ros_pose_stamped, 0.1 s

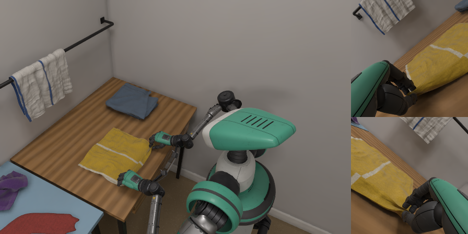R 504 -106 871, 48 5 -88, 87 13 48, 3, tips 16 40 123, 21 58 127, 4 57 126, -14 60 124, -30 60 111. L 491 151 870, 50 -2 -86, -86 4 -50, 3, tips 16 -41 123, 21 -57 127, 3 -60 126, -13 -59 123, -30 -61 111. Base. Camera 23 683 1952, 31 -67 -67, -87 -49 9
right_pose: {position: {x: 0.5036, y: -0.1062, z: 0.8715}, orientation: {x: 0.633, y: 0.733, z: 0.183, w: 0.171}}
right_gripper: {position: 0.0030}
right_thumb: {thumb_x: 0.0161, thumb_y: 0.0396, thumb_z: 0.1229}
right_index: {index_x: 0.0214, index_y: 0.0582, index_z: 0.1267}
right_middle: {middle_x: 0.0036, middle_y: 0.0569, middle_z: 0.1258}
right_ring: {ring_x: -0.0139, ring_y: 0.0604, ring_z: 0.1238}
right_little: {little_x: -0.0302, little_y: 0.0605, little_z: 0.1108}
left_pose: {position: {x: 0.4910, y: 0.1509, z: 0.8697}, orientation: {x: -0.668, y: 0.697, z: -0.188, w: 0.180}}
left_gripper: {position: 0.0029}
left_thumb: {thumb_x: 0.0164, thumb_y: -0.0407, thumb_z: 0.1231}
left_index: {index_x: 0.0214, index_y: -0.0571, index_z: 0.1267}
left_middle: {middle_x: 0.0035, middle_y: -0.0601, middle_z: 0.1262}
left_ring: {ring_x: -0.0133, ring_y: -0.0589, ring_z: 0.1228}
left_little: {little_x: -0.0302, little_y: -0.0607, little_z: 0.1114}
base: {forward: 0.0000, left: 0.0000, turn_left: 0.000}

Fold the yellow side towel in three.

right_pose: {position: {x: 0.4993, y: -0.1062, z: 0.8741}, orientation: {x: 0.632, y: 0.733, z: 0.182, w: 0.171}}
right_gripper: {position: 0.0523}
right_thumb: {thumb_x: 0.0151, thumb_y: 0.0116, thumb_z: 0.1239}
right_index: {index_x: 0.0204, index_y: 0.0802, index_z: 0.1247}
right_middle: {middle_x: 0.0046, middle_y: 0.0799, middle_z: 0.1248}
right_ring: {ring_x: -0.0130, ring_y: 0.0754, ring_z: 0.1218}
right_little: {little_x: -0.0279, little_y: 0.0804, little_z: 0.1100}
left_pose: {position: {x: 0.4882, y: 0.1506, z: 0.8724}, orientation: {x: -0.670, y: 0.694, z: -0.188, w: 0.184}}
left_gripper: {position: 0.0513}
left_thumb: {thumb_x: 0.0154, thumb_y: -0.0117, thumb_z: 0.1241}
left_index: {index_x: 0.0203, index_y: -0.0791, index_z: 0.1257}
left_middle: {middle_x: 0.0045, middle_y: -0.0791, middle_z: 0.1252}
left_ring: {ring_x: -0.0123, ring_y: -0.0759, ring_z: 0.1218}
left_little: {little_x: -0.0279, little_y: -0.0804, little_z: 0.1091}
